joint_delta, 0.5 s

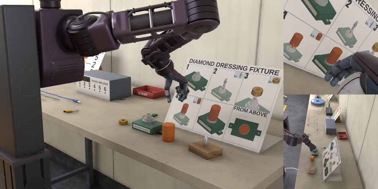R joints 117 58 -139 143 -139 75 -65, 399 -212 1008, 0 1 -100, 94 -35 0, 32, tips 13 17 104, 20 62 106, 5 62 106, -8 34 56, -18 33 50. Torso joints 734. Base. Camera -503 -943 1322, 69 68 -25, 71 -71 0

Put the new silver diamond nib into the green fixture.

R441780577459470510305501t500500500i500500500m500500500r500500500l500500500 B500500500
